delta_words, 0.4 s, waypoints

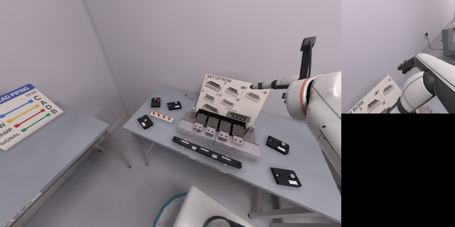R 420 265 399, 2 56 83, 100 -5 1, 136, tips 21 -16 175, 34 149 177, 9 149 178, -14 57 94, -30 56 84. Base. Head 33 47. Camera 1519, 0 73 68, 100 0 0

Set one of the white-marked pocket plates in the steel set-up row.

R left 2 tipaway 0t500500500i500500500m500500500r499500501l501499500 B469598557
